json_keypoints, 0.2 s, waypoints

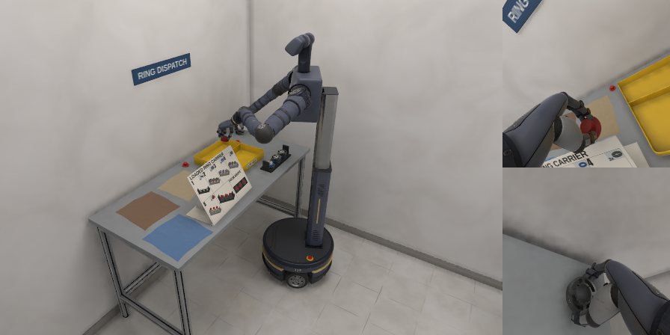R 509 -575 15, 0 0 -100, 68 -74 0, 64, tips 16 7 125, 24 86 126, 6 85 125, -10 40 59, -21 40 53. L 489 170 327, 14 -4 -99, -96 25 -14, 20, tips 16 -28 124, 24 -61 126, 6 -65 125, -10 -43 56, -22 -42 51. Base. Camera 135 2033 1246, 9 -85 -51, -99 -10 0
{"right": {"points": [509.1, -575.4, 135.4, 480.2, -544.5, 15.5, 536.8, -606.1, 15.2], "thumb": [15.5, 7.1, 124.8], "index": [23.5, 86.1, 125.6], "middle": [6.0, 85.4, 125.1], "ring": [-9.6, 40.2, 58.7], "little": [-21.3, 40.1, 53.2]}, "left": {"points": [472.7, 173.9, 445.9, 470.0, 174.6, 324.3, 508.2, 164.5, 329.9], "thumb": [15.7, -28.0, 124.4], "index": [24.1, -61.3, 125.8], "middle": [6.3, -64.5, 125.4], "ring": [-10.3, -43.2, 56.0], "little": [-22.1, -41.6, 50.7]}, "base": [0.0, 0.0, 0.000]}

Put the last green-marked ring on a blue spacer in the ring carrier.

{"right": {"points": [508.0, -574.5, 150.2, 484.3, -549.2, 30.3, 530.8, -599.8, 30.1], "thumb": [15.5, 25.1, 123.8], "index": [22.6, 77.9, 125.5], "middle": [6.1, 75.0, 123.4], "ring": [-9.7, 41.0, 57.3], "little": [-21.1, 40.8, 52.5]}, "left": {"points": [472.6, 174.0, 446.0, 477.1, 172.8, 325.4, 500.9, 166.5, 328.9], "thumb": [16.2, -39.9, 121.4], "index": [22.8, -55.8, 124.1], "middle": [5.9, -58.1, 123.3], "ring": [-10.7, -42.7, 55.7], "little": [-21.7, -41.6, 50.6]}}
